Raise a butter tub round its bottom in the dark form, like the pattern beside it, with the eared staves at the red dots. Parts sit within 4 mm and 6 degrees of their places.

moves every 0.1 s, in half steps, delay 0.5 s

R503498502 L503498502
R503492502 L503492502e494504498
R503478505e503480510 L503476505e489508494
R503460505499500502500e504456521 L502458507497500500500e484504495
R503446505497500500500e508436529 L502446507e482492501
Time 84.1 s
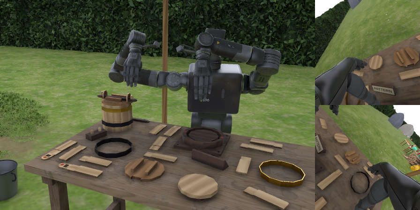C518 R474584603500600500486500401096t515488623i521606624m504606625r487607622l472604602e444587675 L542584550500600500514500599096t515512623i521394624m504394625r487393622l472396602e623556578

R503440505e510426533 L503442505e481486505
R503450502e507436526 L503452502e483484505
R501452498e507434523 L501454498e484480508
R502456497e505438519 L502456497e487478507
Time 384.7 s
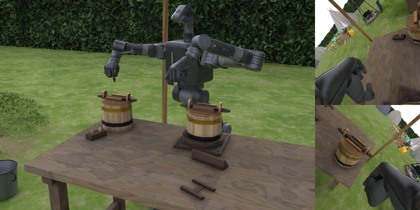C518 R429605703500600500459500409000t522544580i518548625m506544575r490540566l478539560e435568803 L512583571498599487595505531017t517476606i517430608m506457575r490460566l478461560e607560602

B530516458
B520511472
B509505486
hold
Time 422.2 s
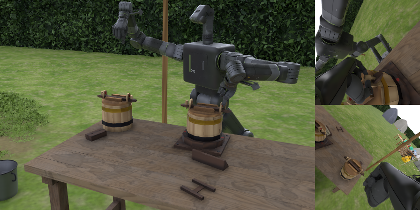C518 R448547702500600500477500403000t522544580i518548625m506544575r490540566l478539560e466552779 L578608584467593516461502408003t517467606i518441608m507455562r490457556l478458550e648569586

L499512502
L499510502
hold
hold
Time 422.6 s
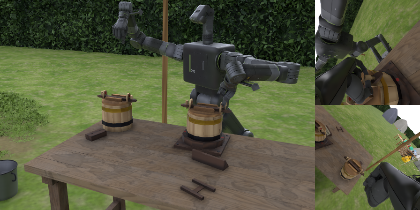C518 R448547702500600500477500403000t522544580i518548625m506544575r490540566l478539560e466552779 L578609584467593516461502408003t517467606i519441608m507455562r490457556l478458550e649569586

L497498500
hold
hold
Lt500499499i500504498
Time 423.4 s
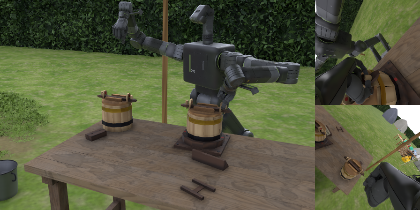C518 R448547702500600500477500403000t522544580i518548625m506544575r490540566l478539560e466552779 L577612584467593516461502408003t517467606i519441608m507455562r490457556l478458550e648570586

Lt500502500
hold
Lt500499500i499498500m500501505r500502504l500502504
L499498502m500502507l500501503
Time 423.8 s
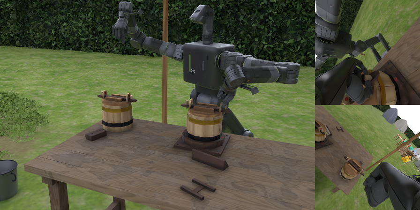C518 R448547702500600500477500403000t522544580i518548625m506544575r490540566l478539560e466552779 L577612584467593516461502408005t517468606i519440609m507455562r490457556l478458550e648570586

L496498502m500502507r500502507l501502506
L493500505m499500506l501501503
L492500504m499498504r500500504
L493498502m500500503r500500502l500500502
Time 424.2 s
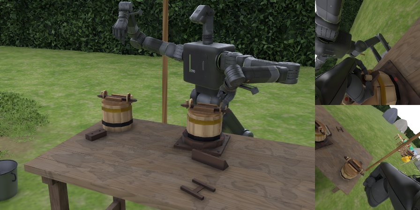C518 R448547702500600500477500403000t522544580i518548625m506544575r490540566l478539560e466552779 L577612584467593516461502408008t517470606i519439608m507455563r490457556l478458551e648570586

L495498503m500499503r500500502
hold
L496500502m500499502l501500501
hold
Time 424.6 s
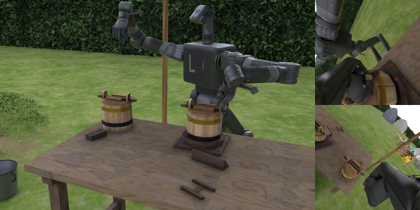C518 R448547702500600500477500403000t522544580i518548625m506544575r490540566l478539560e466552779 L577612585467593516461502408007t517469606i518437608m506457571r490460563l479461556e648570585

hold
hold
L504498501498500499500t501502500i500499499
L510498497t500503500i499498499
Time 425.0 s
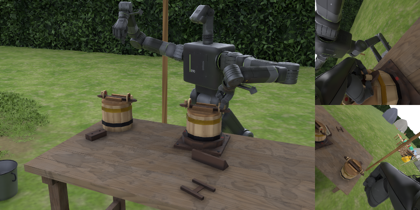C518 R448547701500600500477500403000t522544580i518548625m506544575r490540566l478539560e466552779 L576612585467593516461502408007t517469606i518437608m506456574r490460565l478461558e648570585

L512496497t500503500i499497500l500500501
L511496496m500500499r500500501
hold
L503498500
hold
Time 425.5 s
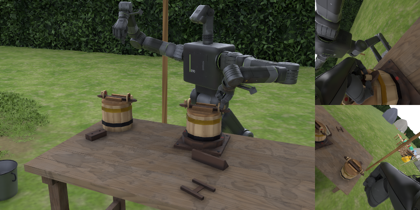C518 R448547701500600500477500403000t522544580i518548625m506544575r490540566l478539560e466552779 L576612585467593516461502408009t517470606i518436608m506456575r490460565l479461559e648570586

hold
hold
Lt499505500i499495499
L498500499t498511502i499489500
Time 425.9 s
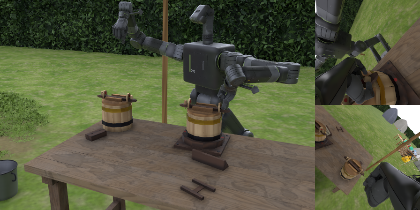C518 R448547702500600500477500403000t522544580i518548625m506544575r490540566l478539560e466552779 L578612584467593516461502408013t517472606i517434608m506456574r490460566l479461559e649570586

L489500504i499490500
L480500510503500500500t499506500
L475500513t500502499
L476502511500500500500
L484502508
Lm500500502
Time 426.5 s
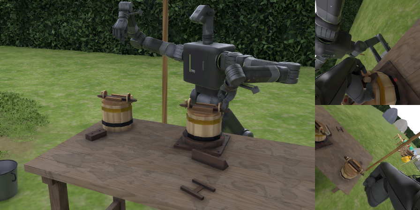C518 R448547702500600500477500403000t522544580i518548625m506544575r490540566l478539560e466552779 L578612584467593516461502408024t516480608i516426608m506456574r490460566l479461559e648570586

L492500504t501494500i500505500
Lm500500502
Li501505500
Li501505500
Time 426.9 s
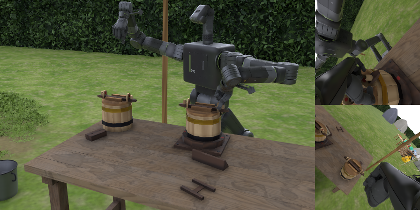C518 R448547701500600500477500403000t522544580i518548625m506544575r490540566l478539560e466552779 L574612586468593517461503408029t516484607i516423608m506456573r490460566l479461559e646570584

Li501505500
Lt500499499i500505500
Lt500497499i500505500
Lt501496500i501505500
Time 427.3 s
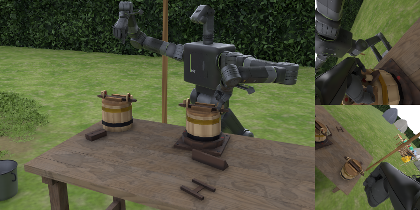C518 R449547701499600500477500403000t522544580i518548625m506544575r490540566l478539560e466552779 L574612586467593517461503408023t516479607i516426608m506456573r490460566l479461559e646570584

Lt501496500i501505500
Lt501496500i501505500
Lt500497500i500505500
Lt500497500i500505500
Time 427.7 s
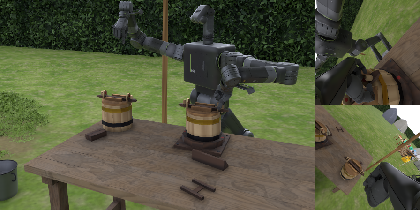C518 R448547701499600500477500403000t522544580i518548625m506544575r490540566l478539560e466552779 L574612586467593517461503408017t517477607i517433608m506457572r490460566l479461559e646570584

Lt500497500i500505500
Lt500496500i501505500
Lt500496500i501505500
Lt500499499i500502498r500500499
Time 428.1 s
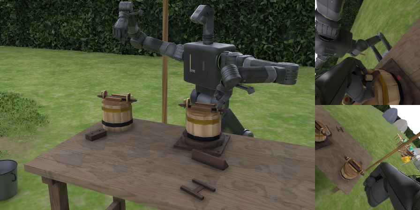C518 R448547701499600500477500403000t522544580i518548625m506544575r490540566l478539560e466552779 L574612586467593517461503408010t517472606i518438608m506457572r490460566l479461559e646570584

Lt501497498i501503497m500500499r500500497l500500498
Lt501493497i501506497m500500497
Li501506498r500500497l501500497
Lm500500497r500500497
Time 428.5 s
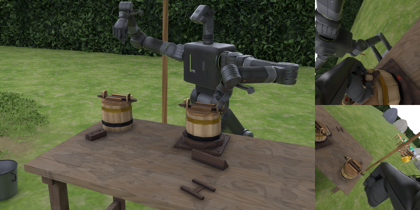C518 R448547702499600500477500403000t522544580i518548625m506544575r490540566l478539560e466552779 L574612586467593517461503408003t517469607i518444609m506457572r490460566l479461559e646570584

Lt500496499i500504499m500500497r500500497l501499498
L498502499m500500497r500500497l500500498
L500502497i501504498m500500497r500500497l500500498
L502500497t500495498i501504498m500500497l500500498
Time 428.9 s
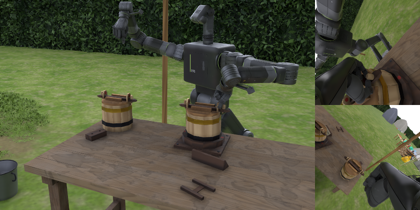C518 R448547702499600500477500403000t522544580i518548625m506544575r490540566l478539560e466552779 L574612586467593517461503408000t518464605i520448606m506456570r490460564l479461558e646570584

Lt500494498m500499498r500499497l500499498
Lm500499498l500499498
hold
Lr499499499l500499499
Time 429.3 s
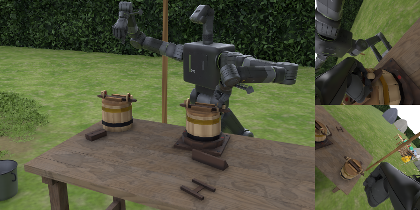C518 R448547702500600500477500403000t522544580i518548625m506544575r490540566l478539560e466552779 L573612586467593517461503408000t518462605i520451606m507456566r490460561l479460555e646570584

Ll500499499
Lr500499499l500499499
hold
Lt500501501i499497500m500501504r500500502l500501501
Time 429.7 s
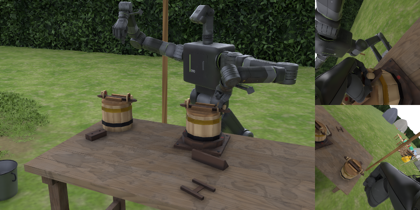C518 R448547702500600500477500403000t522544580i518548625m506544575r490540566l478539560e466552779 L574612586467593516461503408000t518461605i520451607m507455563r490459557l479460552e646570584

Lt499509502i498487501m500501508r500501504l501502505
Lt499512500i498480501m500499508r500502508
Lt499513501i497484500m500500509r500501505l501501506
Lt500509501m499500508
Lt500504500i499498500m499501507r500500502l500501502
Lr500500502l500500502
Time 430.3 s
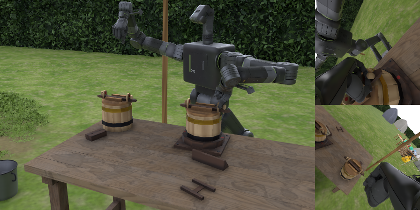C518 R448547701500600500477500403000t522544580i518548625m506544575r490540566l478539560e466552779 L574612586467593516461503408000t518462606i520449607m507456565r490458557l478459552e646570584

L500504500m500499505r500500502
L504504498
L509504495r500500501
L513502493
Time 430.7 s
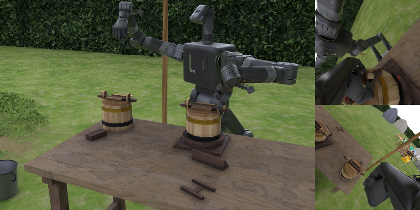C518 R448547701500600500477500403000t522544580i518548625m506544575r490540566l478539560e466552779 L574612586467593517461503408017t517476607i517430607m506457572r490460563l479461558e646570584

L515498491
Lm500500499
Lm500500498
Lt500499500i500501500m500500497
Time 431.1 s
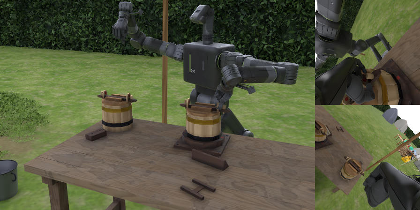C518 R448547702500600500477500403000t522544580i518548625m506544575r490540566l478539560e466552779 L575612585467593517461503408017t517476606i517430608m506457576r490460566l479461560e646570585

Lt501495500i501505500
hold
Lt500496500i500505500
Li500505500
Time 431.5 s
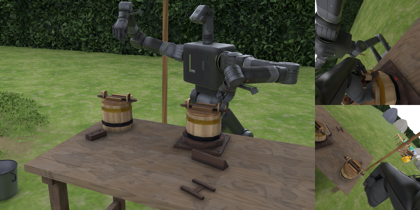C518 R448547702500600500477500403000t522544580i518548625m506544575r490540566l478539560e466552779 L577612584467593517461503408018t517476606i517430608m506456577r490460566l479461560e648570585

Lt500499500i501505500
Lt500498500i501505500
Lt500497500i501505500
Lt500496500i500505500
Lt500500499i500501499
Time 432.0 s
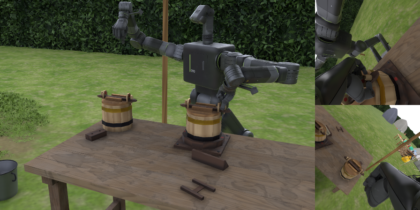C518 R448547702500600500477500403000t522544580i518548625m506544575r490540566l478539560e466552779 L577612584467593516461503408010t518471607i518436608m506456574r490460566l479461560e648570585

Lt500498498i500503497m500500499r500500499l500500499
Lt501496497i501505496m500500497r500500497l500500497
Lt501494497i501506497l501500497
Lt500495498i501507497m500500497r500500497
